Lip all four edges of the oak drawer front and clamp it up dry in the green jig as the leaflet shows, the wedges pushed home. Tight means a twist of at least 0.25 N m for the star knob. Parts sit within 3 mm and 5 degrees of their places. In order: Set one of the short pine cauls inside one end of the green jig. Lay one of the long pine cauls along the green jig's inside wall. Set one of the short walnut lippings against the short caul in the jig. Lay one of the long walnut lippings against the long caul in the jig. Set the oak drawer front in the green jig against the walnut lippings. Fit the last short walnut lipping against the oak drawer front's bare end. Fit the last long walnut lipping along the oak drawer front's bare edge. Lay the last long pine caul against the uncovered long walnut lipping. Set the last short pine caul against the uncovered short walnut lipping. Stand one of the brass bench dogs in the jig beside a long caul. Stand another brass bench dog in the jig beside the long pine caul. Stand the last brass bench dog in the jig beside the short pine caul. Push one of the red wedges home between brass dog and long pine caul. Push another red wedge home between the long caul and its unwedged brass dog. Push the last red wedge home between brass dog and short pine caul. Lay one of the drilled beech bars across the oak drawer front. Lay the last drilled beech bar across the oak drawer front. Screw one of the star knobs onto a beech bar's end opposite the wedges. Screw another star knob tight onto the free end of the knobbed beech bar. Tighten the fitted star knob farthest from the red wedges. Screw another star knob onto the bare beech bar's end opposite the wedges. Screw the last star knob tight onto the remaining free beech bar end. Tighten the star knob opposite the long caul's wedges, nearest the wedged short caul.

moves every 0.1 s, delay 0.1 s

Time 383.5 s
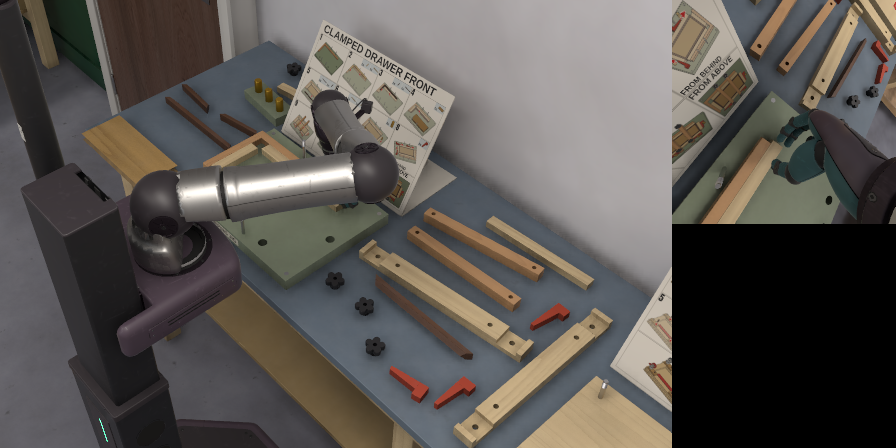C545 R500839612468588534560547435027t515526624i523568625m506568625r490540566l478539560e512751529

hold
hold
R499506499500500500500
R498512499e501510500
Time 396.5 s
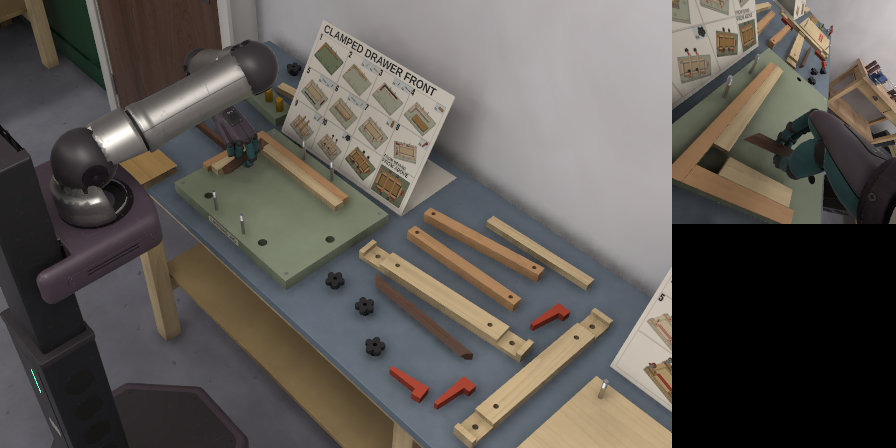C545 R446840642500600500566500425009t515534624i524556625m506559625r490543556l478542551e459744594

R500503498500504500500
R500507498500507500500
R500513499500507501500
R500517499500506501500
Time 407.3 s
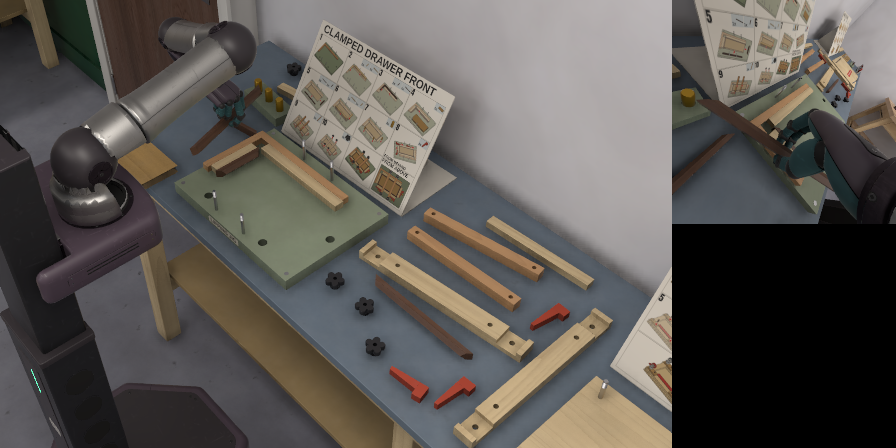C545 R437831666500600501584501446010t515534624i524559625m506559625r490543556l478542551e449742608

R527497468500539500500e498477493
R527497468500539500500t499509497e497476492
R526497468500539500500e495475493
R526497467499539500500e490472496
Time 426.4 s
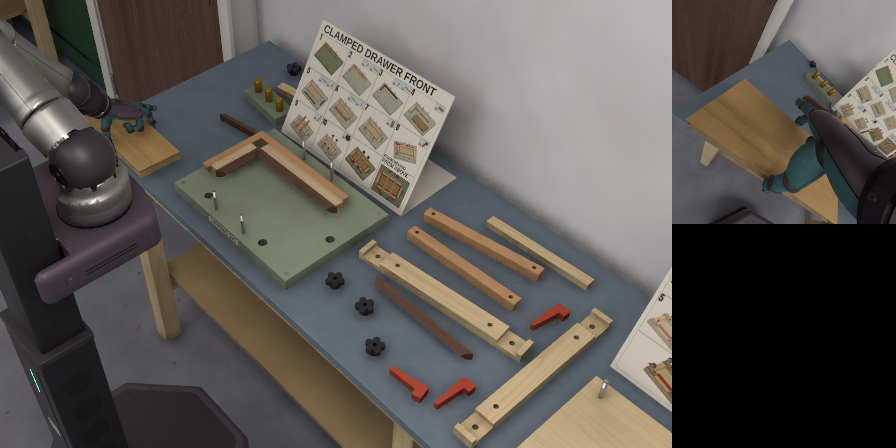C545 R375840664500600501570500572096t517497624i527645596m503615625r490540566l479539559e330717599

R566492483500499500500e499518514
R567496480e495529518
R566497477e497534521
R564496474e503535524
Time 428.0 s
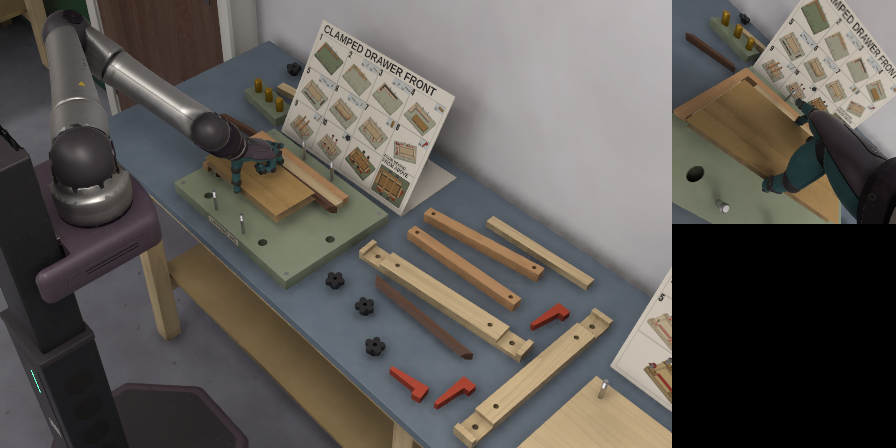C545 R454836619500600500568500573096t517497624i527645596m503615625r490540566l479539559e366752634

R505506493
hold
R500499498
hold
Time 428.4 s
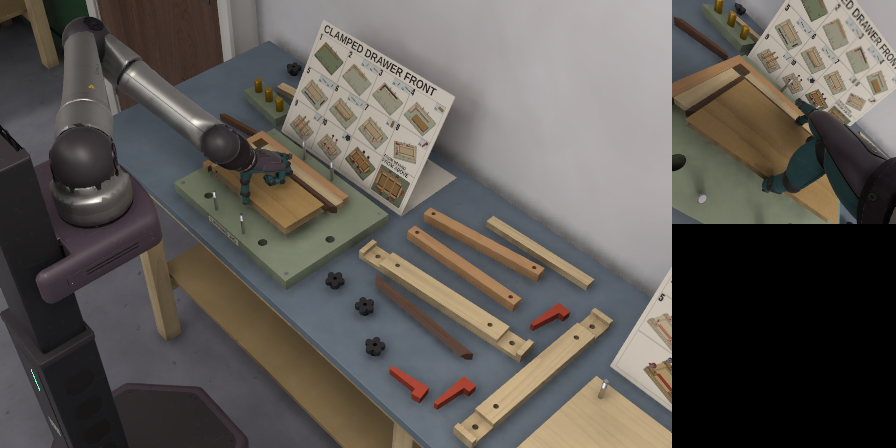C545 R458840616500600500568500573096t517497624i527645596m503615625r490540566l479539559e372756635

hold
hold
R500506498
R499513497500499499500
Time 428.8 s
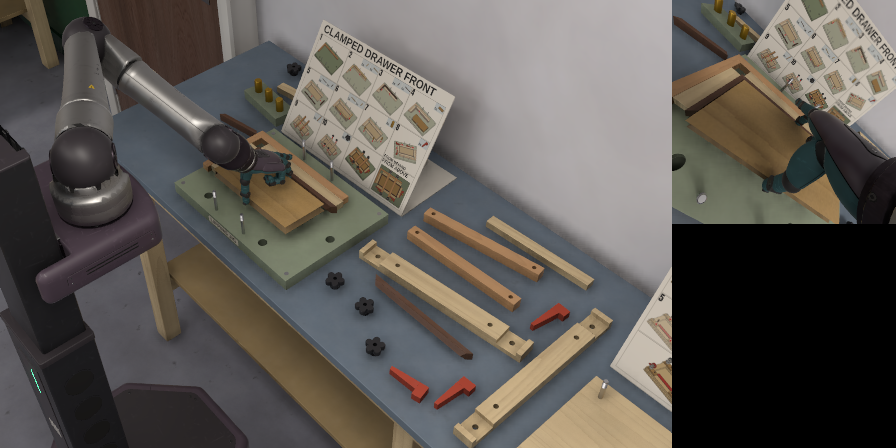C545 R458840616500600500568500573096t517497624i527645596m503615625r490540566l479539559e372756635

R499518497
R499517499e499515501
R498513501
R496509503
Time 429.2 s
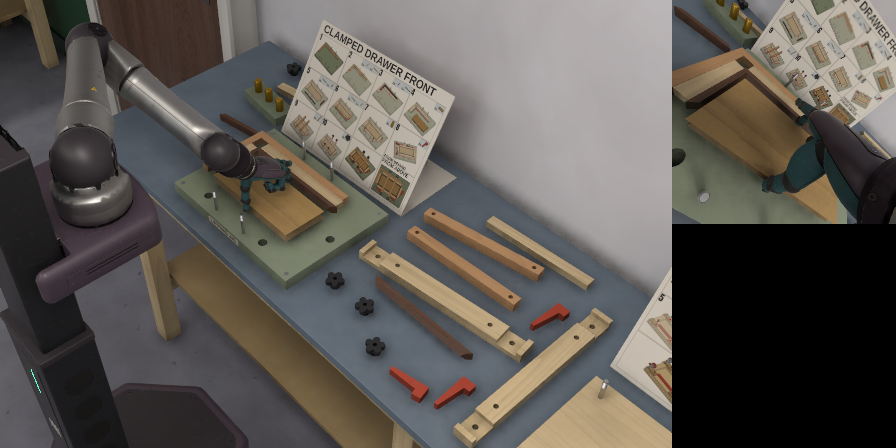C545 R457845615501600500568500574096t517497624i527645596m503615625r490540566l479539559e373760636

R494503505
R494501505
R496499504
hold
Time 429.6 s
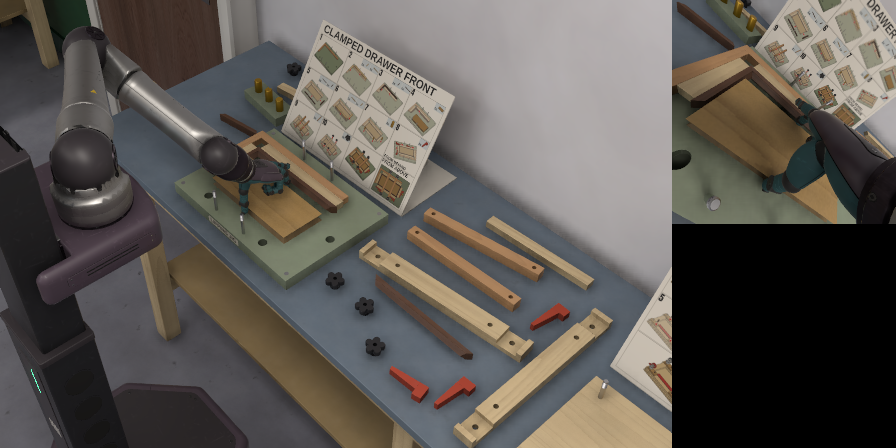C545 R456848617501600500568500574096t517497624i527645596m503615625r490540566l479539559e371761635

R499499500
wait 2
Rt500501500m500514495
Rm500518492
Rm500518491
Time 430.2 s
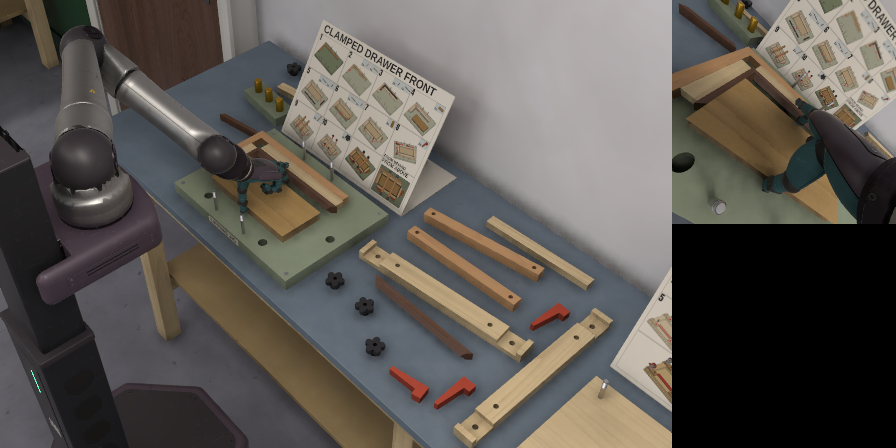C545 R455848618501600500568500574096t517497624i527645596m503617625r490540566l479539559e370761635

R500500499t500499500m500508496
Rm500501501
Rm500497504
Rm500494505
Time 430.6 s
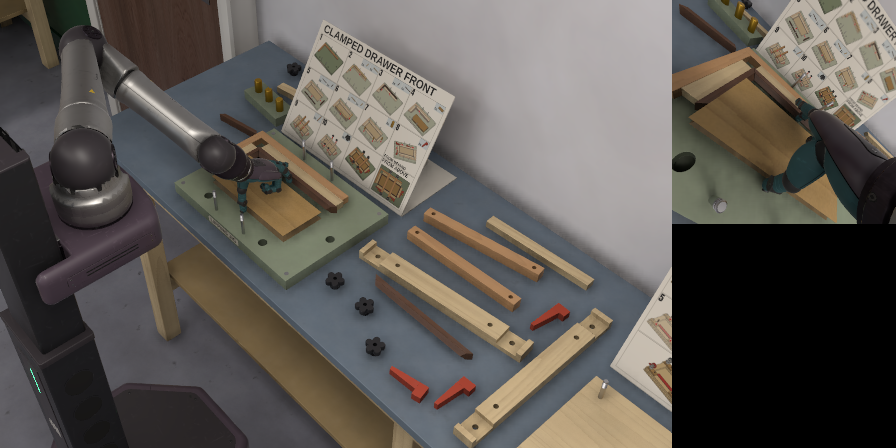C545 R455848617501600500568499574096t517497624i527645596m503630620r490540566l479539559e370761635

Rm500491505
Rm500491504
Rm500499499
Rm500505496
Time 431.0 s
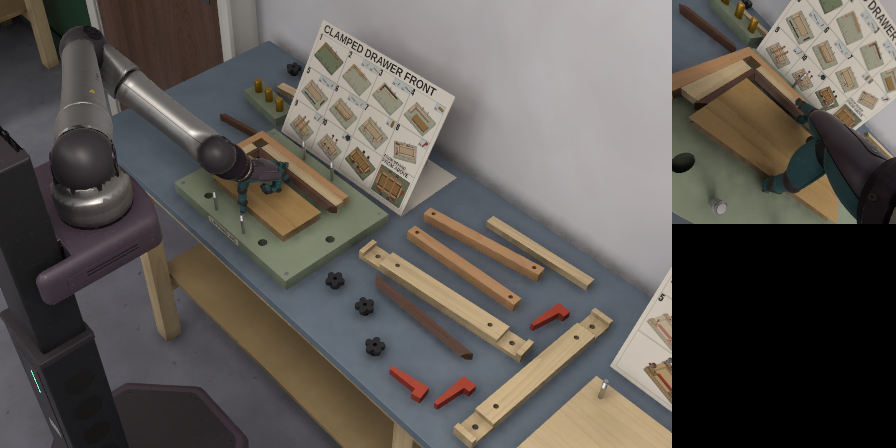C545 R455848618501600500568499574096t517497624i527645596m503621625r490540566l479539559e370761635

Rm501507494
Rm500505497
Rm500501499
Rm500499501
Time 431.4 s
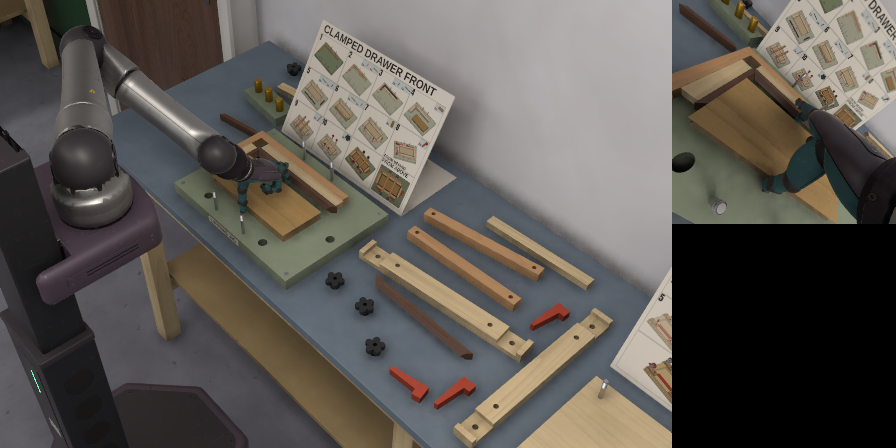C545 R455848618501600500568500574096t517497624i527645596m503627621r490540566l479539559e370761635

Rm500499501
R500499498
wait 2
R500498498503500497500
R500496499506500495500e494511498
R500495498509500493500m501500499
R501495499510500493500
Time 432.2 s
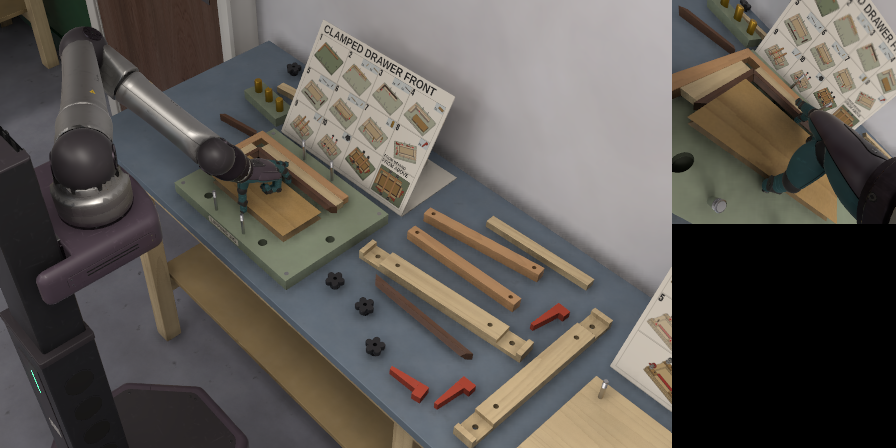C545 R455847618504600503567496574096t517497624i527645596m503626621r490540566l479539559e369762635

R504497501507500495500t500501500
R507498505504500497500t500501500
R509499507
R509499508
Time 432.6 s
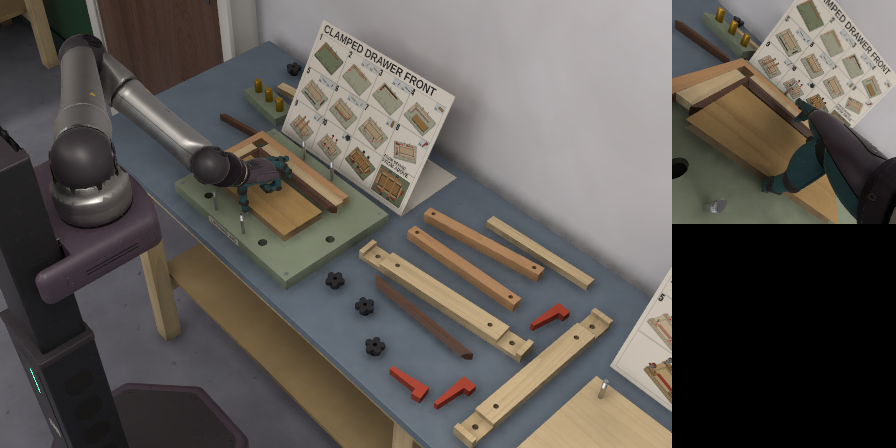C545 R457846618510599511567485573096t517496624i527645596m504626620r490540566l479539559e369766635

R509499507e503499501
R509499507e502500501
R510499507e504500501
R509499507e503499501
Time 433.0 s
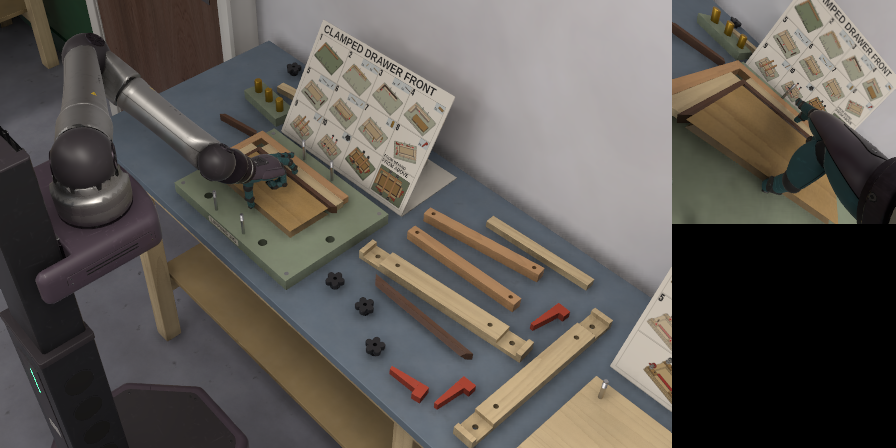C545 R460846621510599512567484573096t517496624i527645596m504626620r490540566l479539559e370766635

R506500505
hold
hold
hold
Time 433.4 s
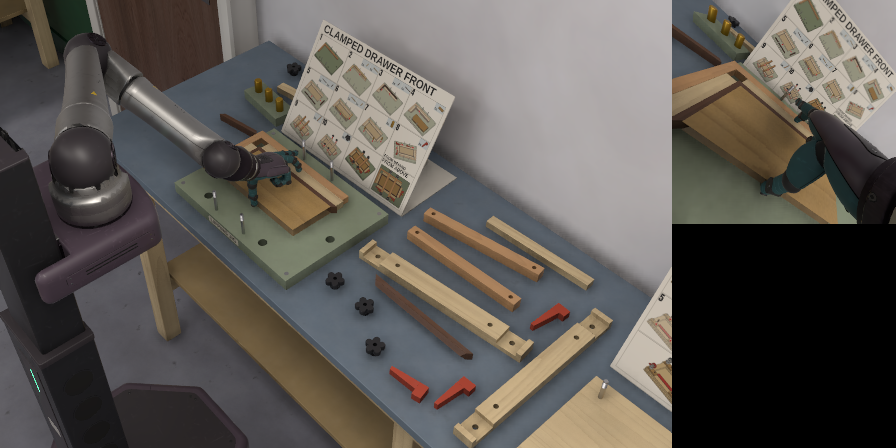C545 R462846623510599511567485573096t518493624i527645596m504626620r490540566l479539559e371765635

R496499496t497503501i497467525m502468505
R491496492i497449530
R489485490
R490474494t499501500i499478505m501487500e488481499
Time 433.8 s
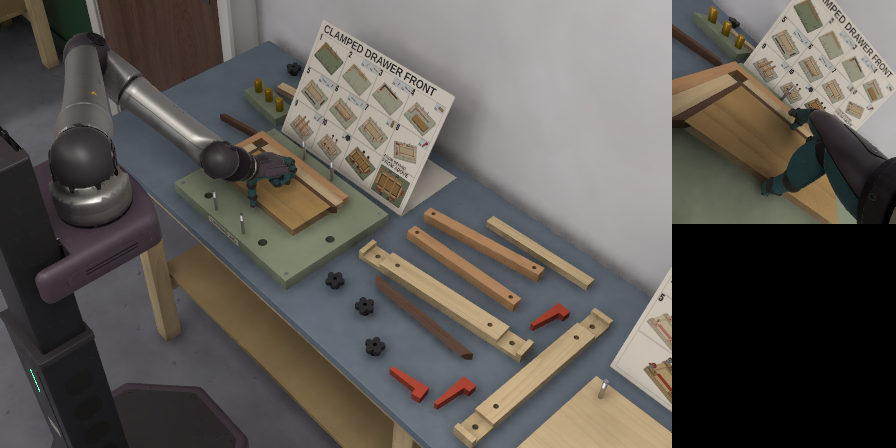C545 R461846622511599512567484573096t516494624i525615620m506602625r490540566l479539559e371765635

R492470512499500501500i499487500m500488500
R491475533498499502500t500499500i500488500m500488500e473465493
R488487550497499503500i500488500m500488500e470466490
R487497558497499503500i500488500m500488500e473472490
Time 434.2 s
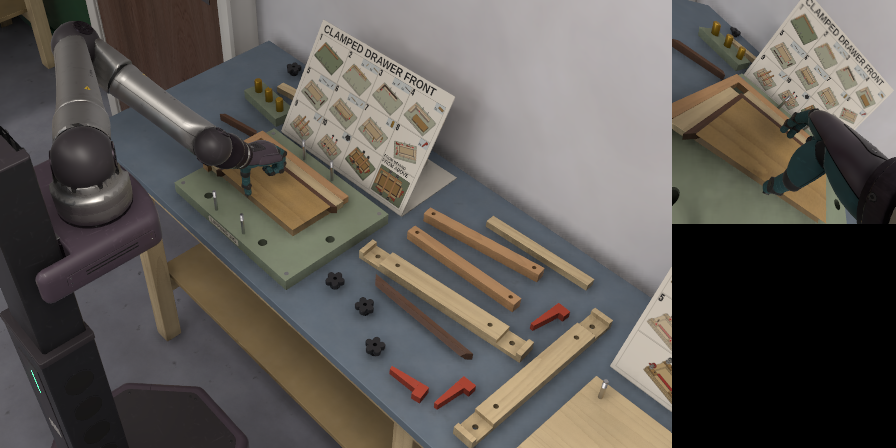C545 R458837625510599511567486573076t515495624i524586625m506585625r490540566l479539559e365756634

R486503562497499502500i500488500m500488500e479477490
R486505563497498502500m500497500e486480492
R486506564497498502500t500520501i499494499m500494498r500501498l500500499e493481494
R486505564497498503500t500504500i500496500m500496500r500501500l500500501e501482497
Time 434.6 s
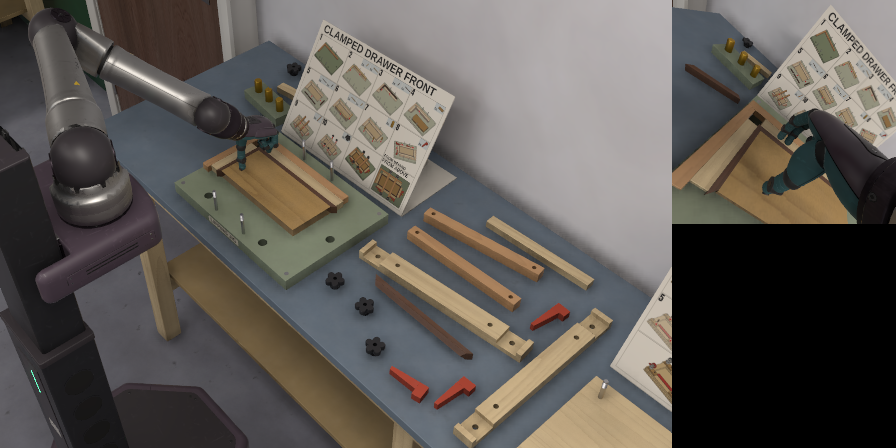C545 R453838646506600507566491574063t515495625i524572625m506572625r490540566l479539559e358747631

R486505564498499503500t500508499l500500501
R486506563498499503500t500505499r500500501
R486508561497499502500t500509499e519485502
R487509558497499502500t500512500e523491504
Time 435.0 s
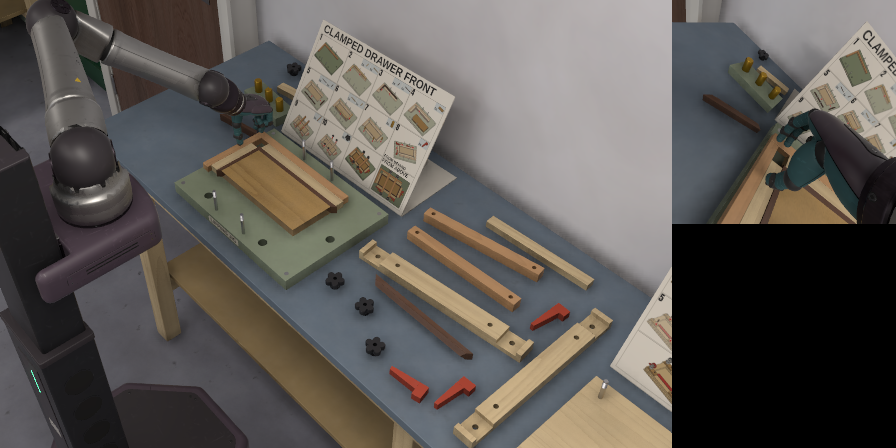C545 R448840669502600503565496576046t515507625i524568625m506568625r490541566l479539560e360741630

R490514546t500514500
R494517531499499501500t500509500i500498500m500498500
R496514515t501520496i499490498m500490497r500500498l500500498
Rt500504500i500501500m500501500r500499500l500500499
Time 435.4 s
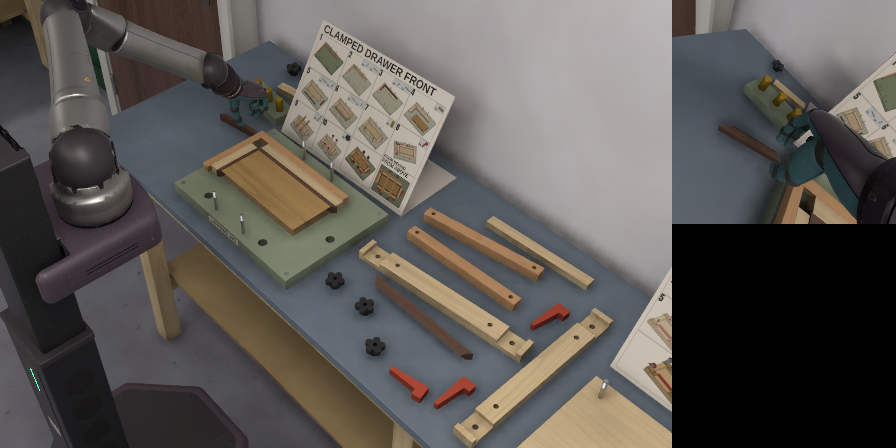C545 R444845686500600500564500577031t515521625i524568625m506567625r490541566l479539560e366739632

Ri500503501
R500500498i500505501r500500501l500500501
hold
hold
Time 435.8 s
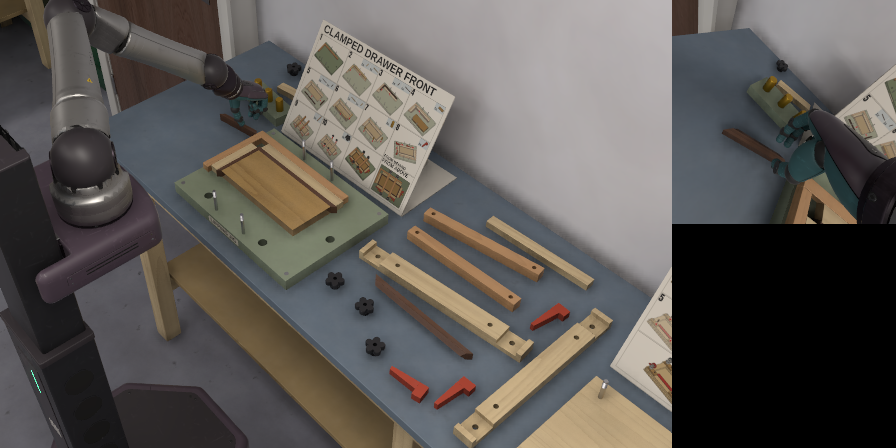C545 R444847688500600500564500577027t515526624i523567626m506568625r490540566l479539559e367740632

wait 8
R500499499
hold
hold
hold
hold
hold
hold
R500508499
R500517500
R500523500
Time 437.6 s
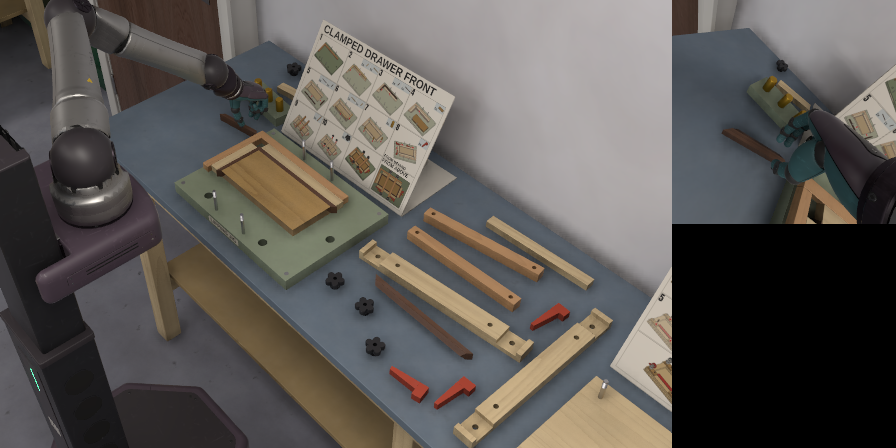C545 R444847688500600500564500577028t515525624i523568626m506568625r490540566l478539560e367741632

R500522500
R499514499
R499507498
hold
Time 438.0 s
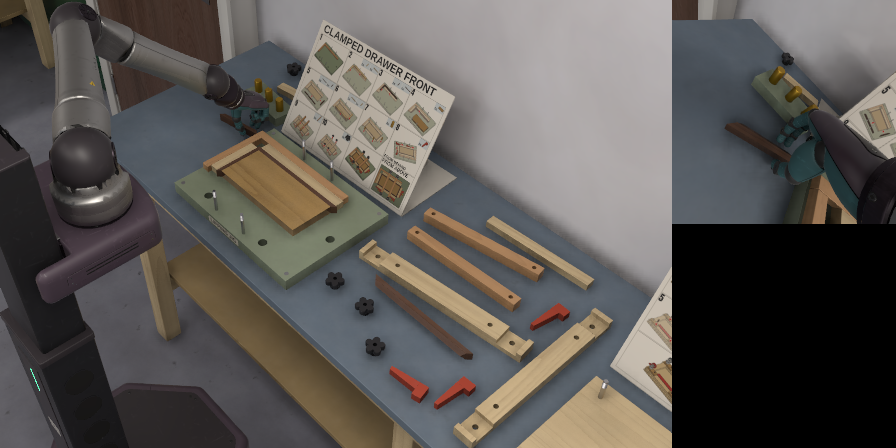C545 R444855688500600500564500577028t515525625i523568626m506568625r490540566l478539560e368747634

hold
R500499499
Rt500506500i500494500m500495500
R500500499
R500501499t500506500i500494500m500495500
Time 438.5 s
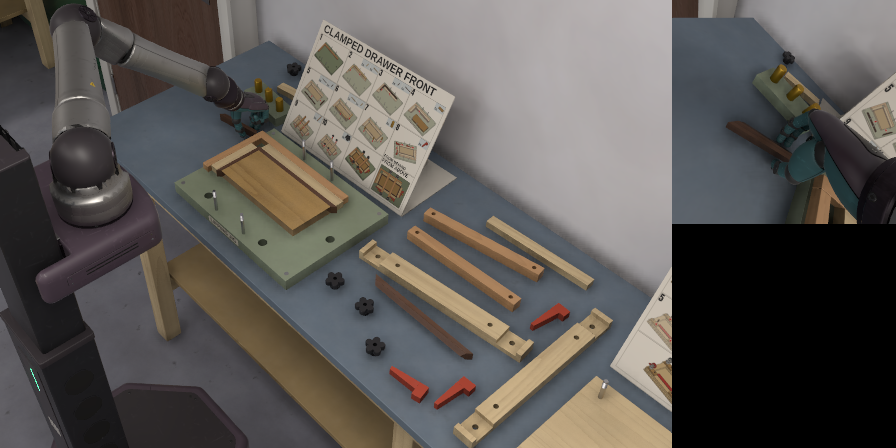C545 R444856688500600500564500577025t515527625i523566626m506567625r490540566l478539560e368748634

Rt500505500i500494500m500495500
R500501498t500505500i500494500m500495500
Rt500500499i500499500m500495500
R499502498t500505498i500497498m500499499r500500499
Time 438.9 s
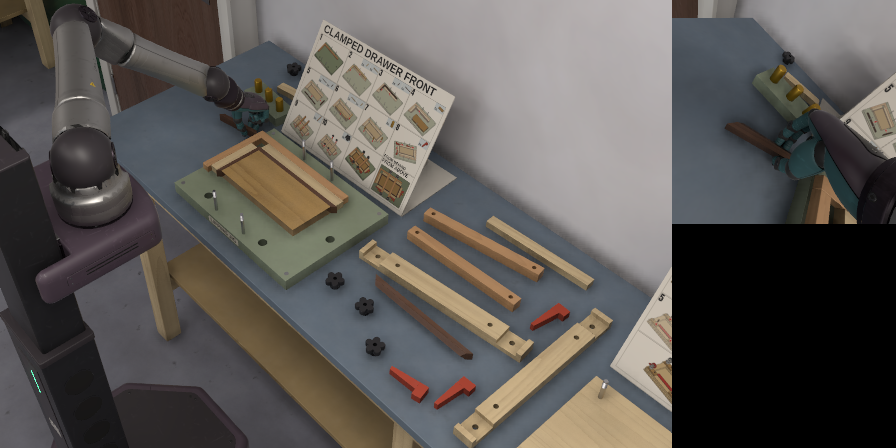C545 R444856689500600500564500577015t515531625i524560626m506561626r490540566l478539560e368748634

Rt500509497i499495498m500498498r500500497l501500498
Rt501511497i499494498m500498498
R499501498500499500500m500497499r500500497l501500497
Rt501508498r500500497
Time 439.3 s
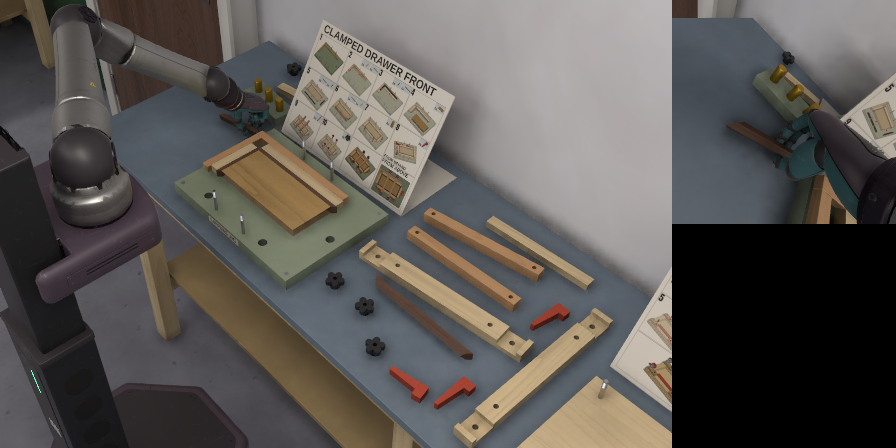C545 R444856689500600500564500577010t515534624i524558625m506560625r490540564l479539558e368748634

Rm500496498r500500497l500500497
R499501498500500500500i499494498r500500497
Rr500500497l500500498
Rr500501497l500501498
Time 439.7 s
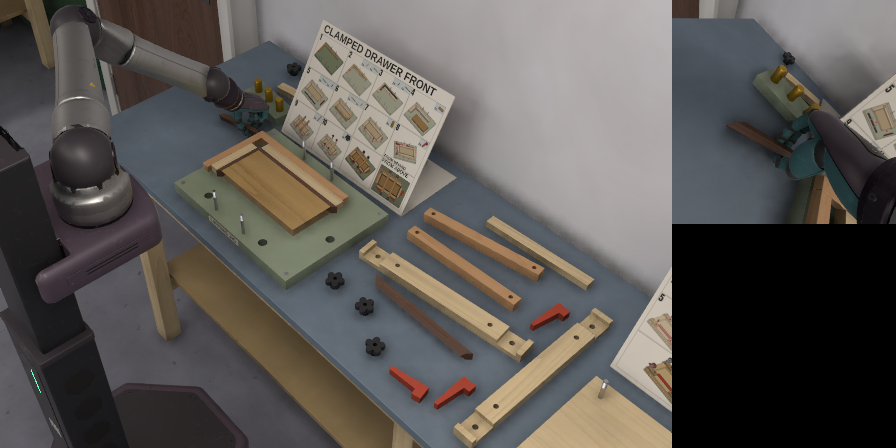C545 R444856689500600500563500577009t515535624i524558625m507559624r491540560l479539555e368748634

R500499498e498503500
R500488497r499501498l500501498
R501475496
R504460491500498500500
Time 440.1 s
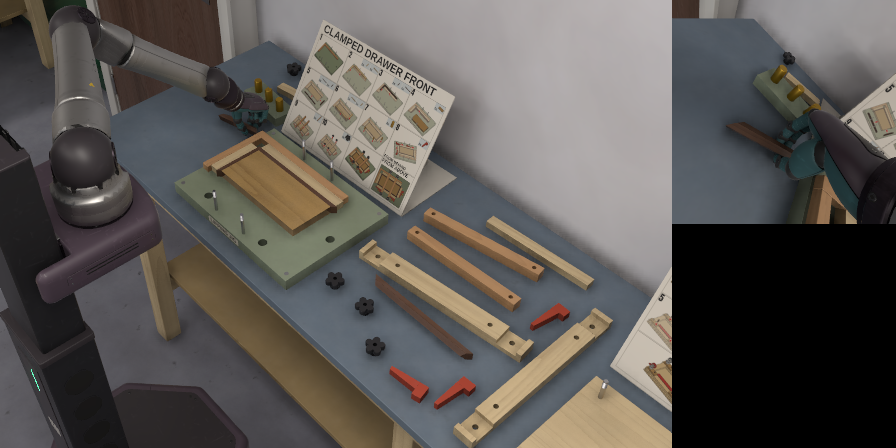C545 R443855688500600500563500577009t515535624i523558625m507559624r490541558l479540553e367748634

R508455483500495500500m499497499r500501499l500501499e500469493
R516461469500490500500e501478495
R523471457500487500500e505488498
R528483449500484500500r500502499e516498503
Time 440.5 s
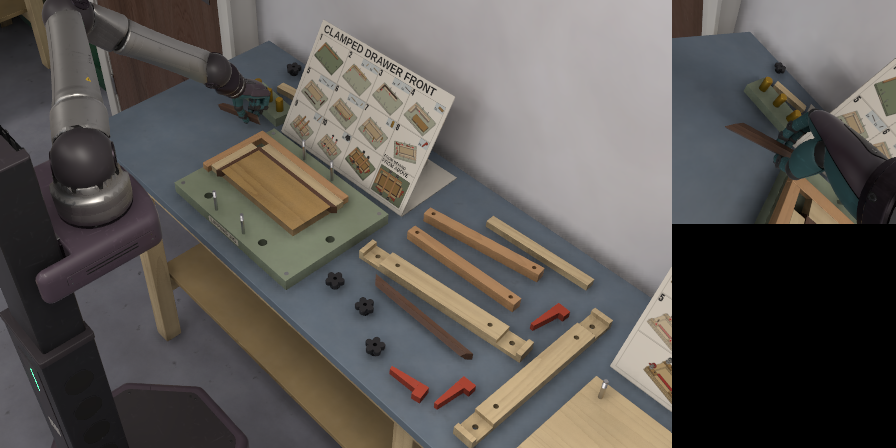C545 R446842684500600500559500581009t515535624i523558625m506559624r490542556l478542551e367738631

R531491444500483500500e526505506
R531496442501482500500e534507507
R531498441501481500500e541508507
R531498441500481500500e546509506
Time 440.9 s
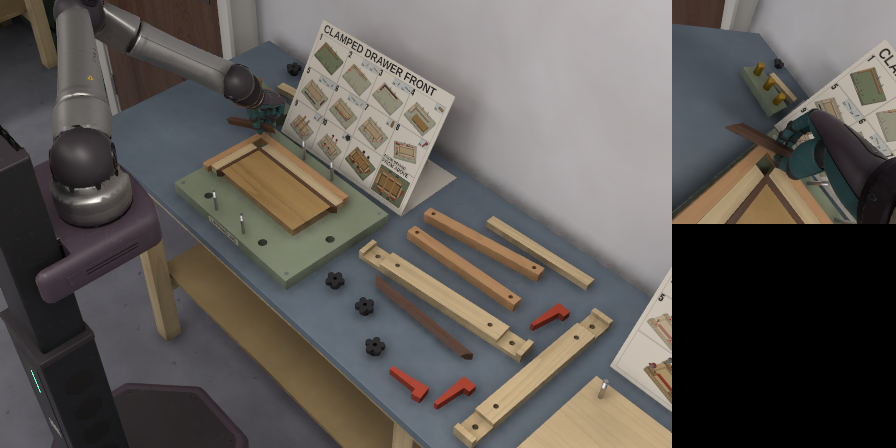C545 R456838666500600500542500591009t515535624i523558625m506559624r490543555l478542551e374738633

R531497442500481500500e553509503
R531497441500482501500e555510501
R531498441500482501500e558512498
R531498441500482501500e560512494
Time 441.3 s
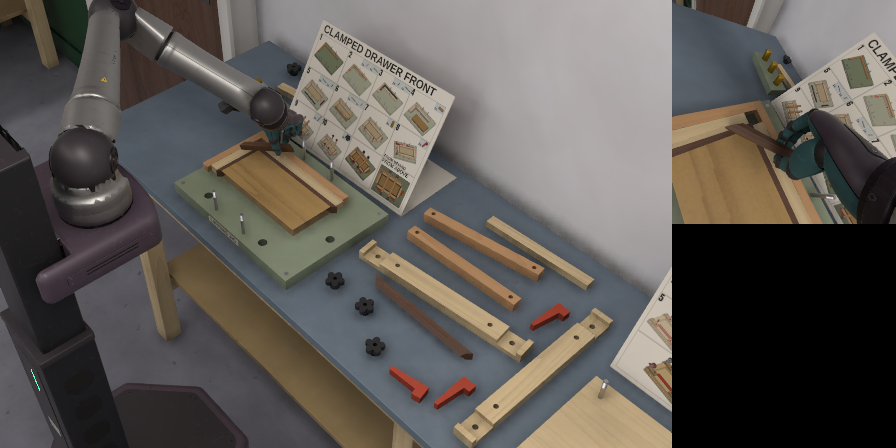C545 R467837646500600500521500598009t515535624i523558625m506559624r490543555l478542551e391741634

R531498442500482500500e561515490
R531498442500482500500e559516487
R531497442500482500500e559517483
R531498441500482500500e560517478
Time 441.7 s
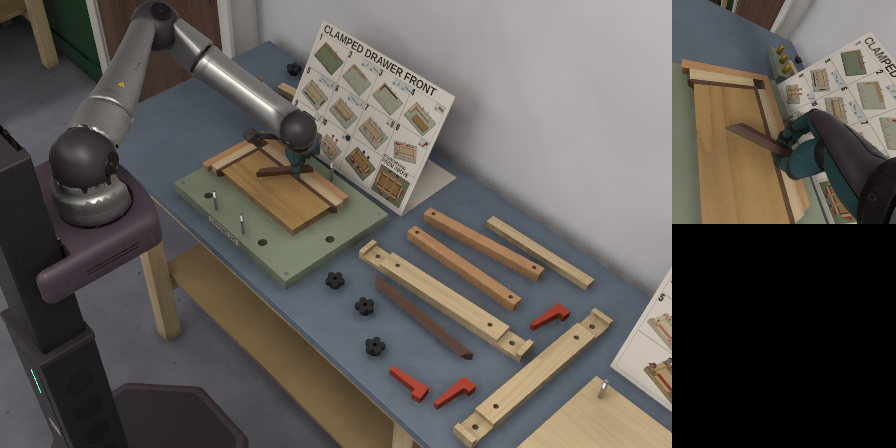C545 R478836626500600500499500600009t515535624i523558625m506559624r490543555l478542551e411746632

R531498441500482500500e556517476
R531500442500482501500e555519472
R529502445500483501500e551512469
R523509456500486501500e543504470
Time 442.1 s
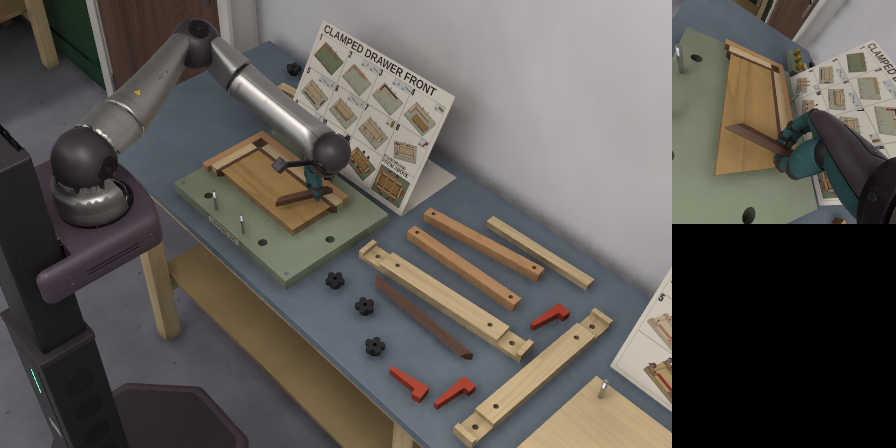C545 R489836606500600500477500597009t515535624i523558625m506559624r490543555l478542551e431752624

R515514470500490500500e530504477
R508512484
hold
hold
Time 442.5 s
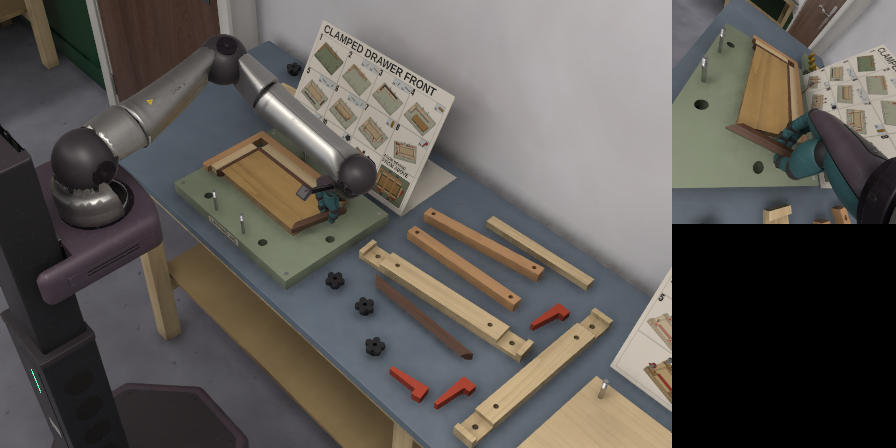C545 R495840594499600500464499593009t515535624i523558625m506559624r490543555l478542551e443754615

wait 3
R499500500
hold
hold
R499508500500503500500
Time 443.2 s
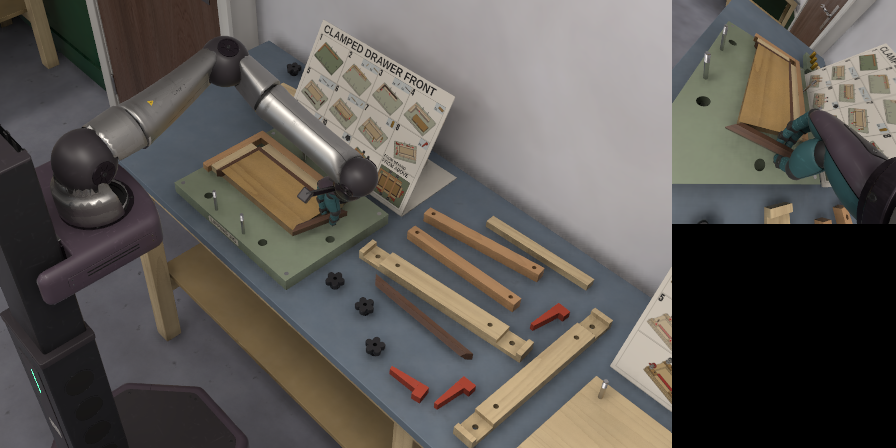C545 R495840594500600500464500593009t515535624i523558625m506559624r490543555l478542551e444754615

R499517501500505499500
R498522502
R498520502
R498513501500501500500
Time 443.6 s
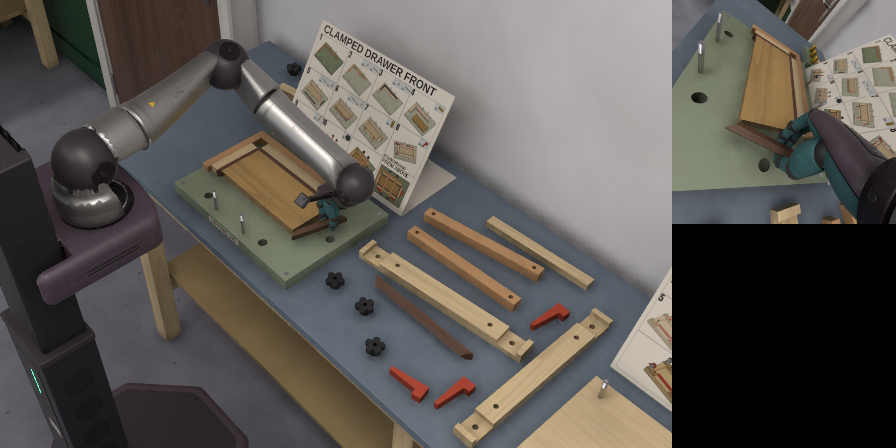C545 R495846594500600500468500595009t515535624i523558625m506559624r490543555l478542551e444756615

hold
hold
hold
Rt501506499i499496499m500498500
Rt500502500i500499500m500499500
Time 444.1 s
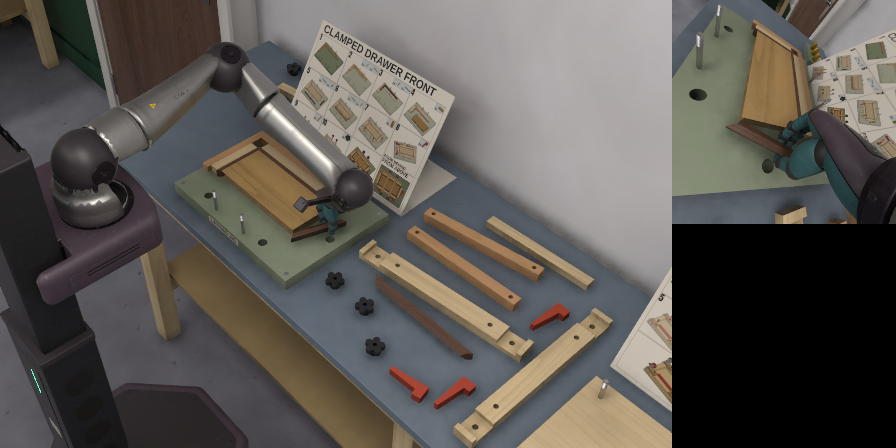C545 R495848594500600500469500595009t515535624i523557625m506559624r490543555l478542551e444758615

Rt500499500i500501500m500501500
Rt500497500i500503500m500503500
Rt500495500i500505500m500505500
Rt500492500i500510500m500507500r500498504l501498502
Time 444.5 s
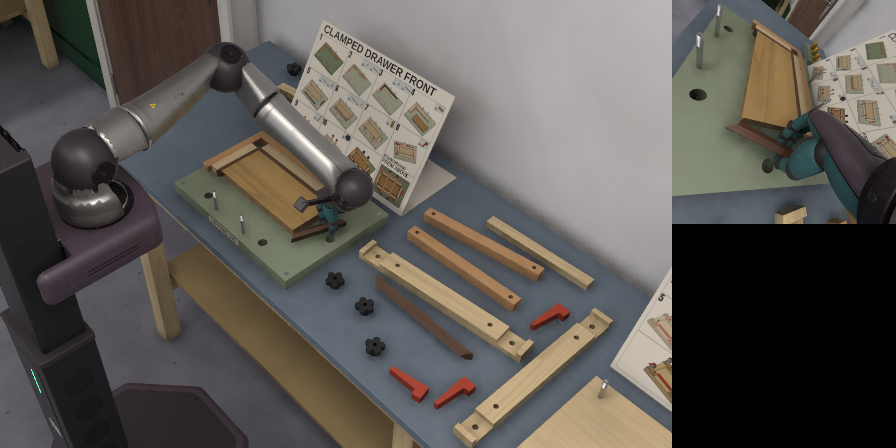C545 R495848594500600500469500595013t515533624i523559625m506561625r490543555l478542551e444758615

Rt500491500i500510500l501497503
Rt500494500i500509500r500498507l500499504
Rt500499500i500506500r500500504l500499503
Rr500500502
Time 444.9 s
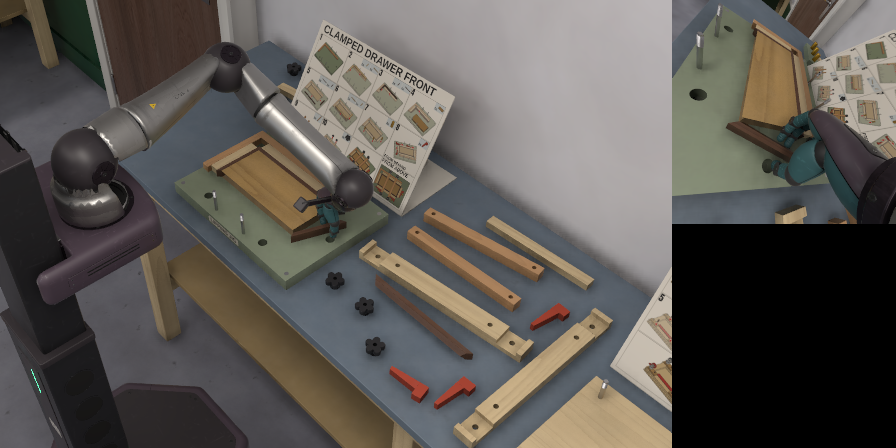C545 R495848594500600500469500595030t515524624i523570625m506567625r490541561l478539555e444758615

R500499500t500502500r500500502l500500502
Rt500504499i500502500r500499503l500500504
R499499499502500500500t501508498i500498500m500497499r500500501l501501501
R493498496509500503500t501510498i500497500m500496499r500500497l501501498
R488496491517500506500i500497500r500500497e523492477
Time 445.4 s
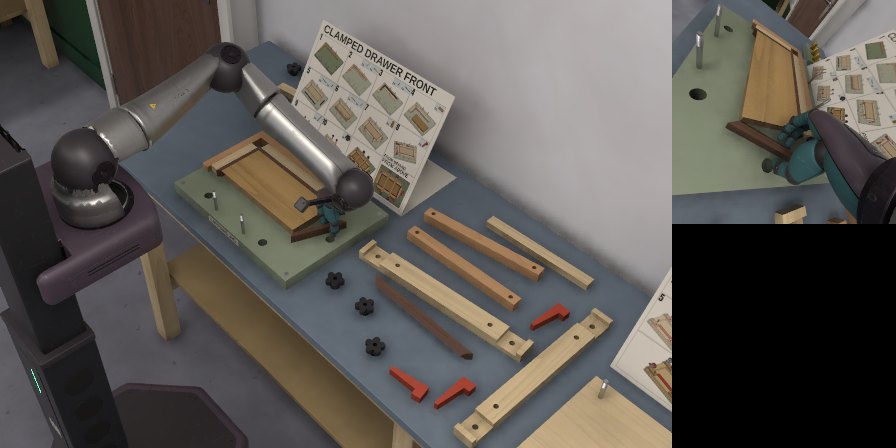C545 R495848594500600500469500595025t515528623i523570625m506567625r490540565l478539558e444758615

R484495487524500508500i500498500r500500497l500500498e535485462
R483494486526500508500t500500501r500500497l500500498e540483452
R483494486527500508500t500497501m500501500l500500498e540483445
R483495488526500508500t499491502i501501501m500504502r500500503l500500502e536489444
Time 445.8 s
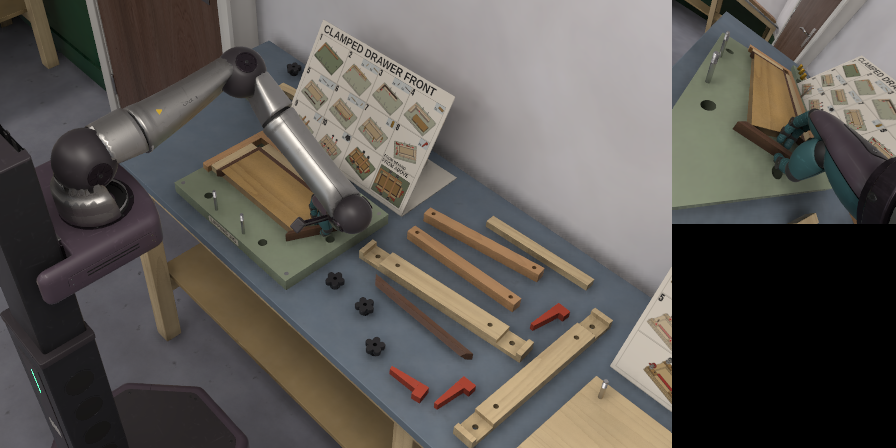C545 R490847592492597524470475592015t516535622i523567625m506564624r490541560l479540555e454754604

R488496492518500506500l500499503e525492457
R493498498509499503500r500500503e514493473
R496499503503495501500r500500502l500500502e506493486
R496500507501491501500r500500502e503492491
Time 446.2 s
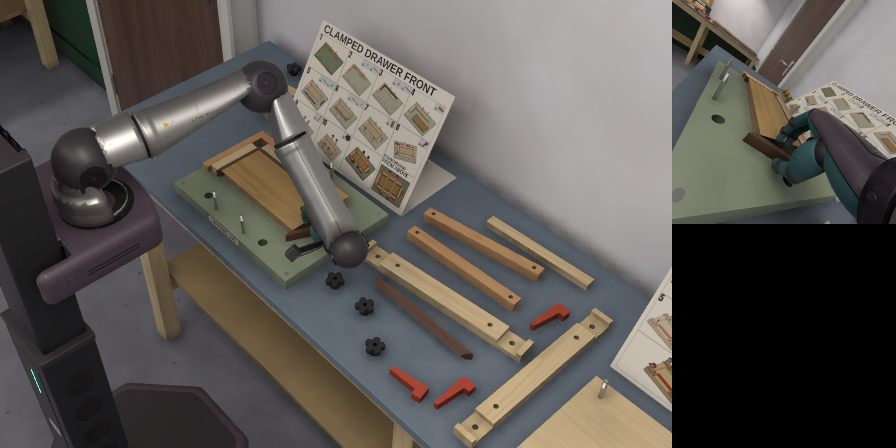C545 R486845590485588546472452583026t515527624i524568626m506567626r490540563l478539557e464750589

R495500509500487500500l500500502e503494492
R495500510500485500500r500500502e502493493
R495500510500484500500e502496494
R495499510500483500500e502496494
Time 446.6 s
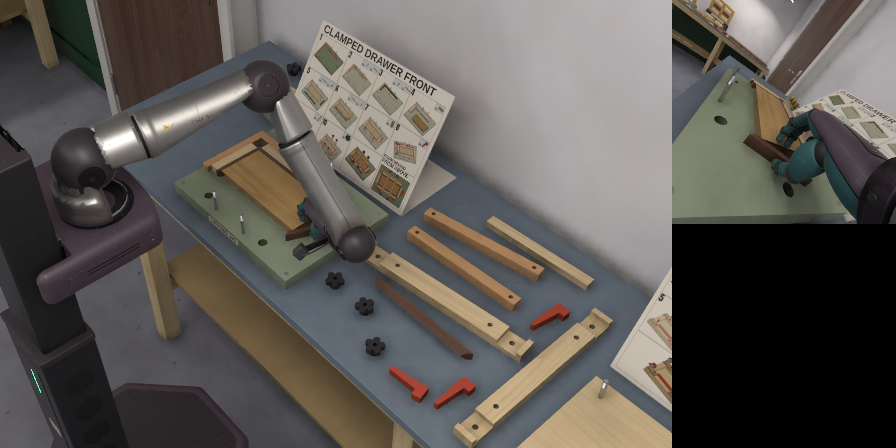C545 R484846593479587544462451579027t515526624i524568626m506567626r490540565l478539559e465748586

R495499510499484500500e503496493
R496499508500487500500e502497494
R497499505500492500500e502497494
hold
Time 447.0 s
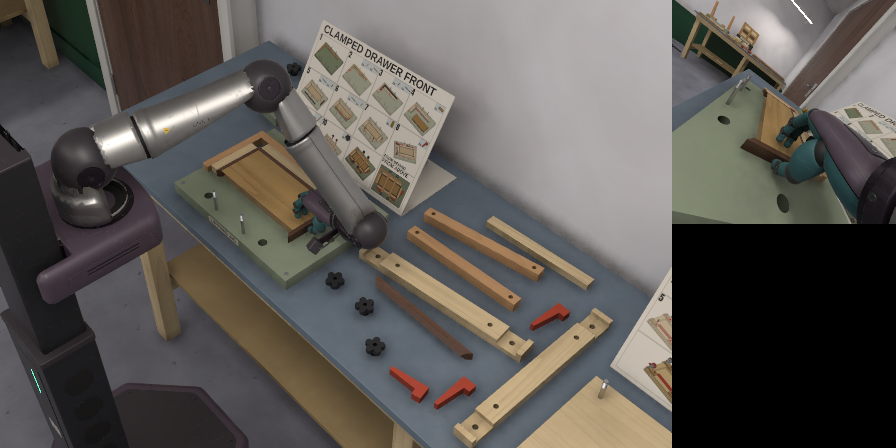C545 R482846596471587539448452570027t515526624i524568626m506567626r490540566l478539559e466746583

R501500499
R502500496
R502500496
hold
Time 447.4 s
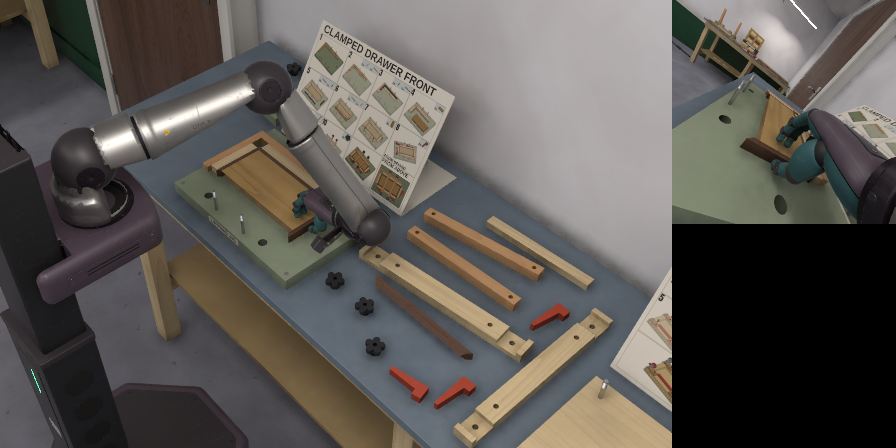C545 R483846596470587538445451568027t515526625i524568626m506567626r490540566l478539559e466746582

hold
hold
R499487498t500495500i500505500m500506500
R496476496500503500500t500490500i500509500m500510500
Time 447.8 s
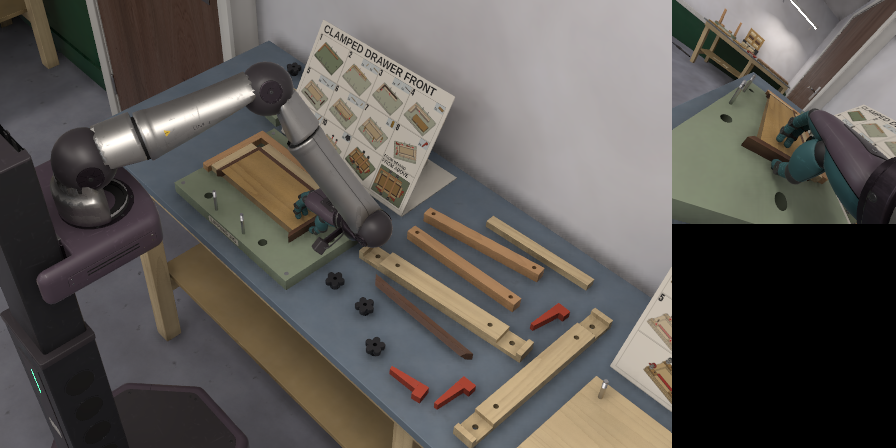C545 R483846596470587538446451568027t515526624i524568626m506568626r490540566l478539559e466746582

R480472489501512500500
R462476483501520501500t500495500
R455484482501523501500
R461489485501520501500
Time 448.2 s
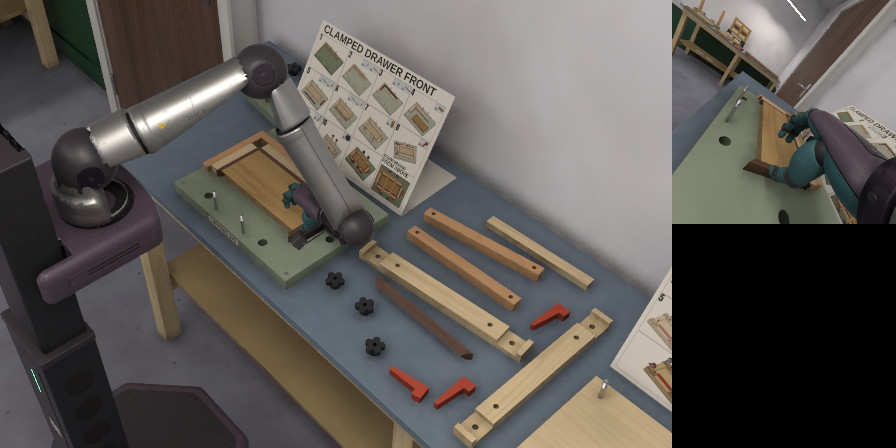C545 R476837592476587543457451575046t515517625i524577626m506577626r490540566l478539559e464736581

R476495491500513500500
R488498495500506500500
hold
hold
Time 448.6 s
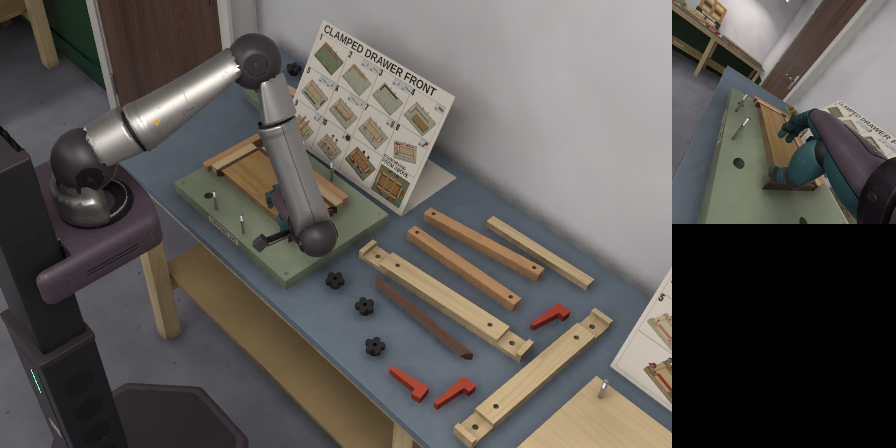C545 R468835589482587546469450581046t515516625i524577626m506577626r490540566l478539559e462729579

hold
R499506499
R500513499501500501500
R500518499
R500517499
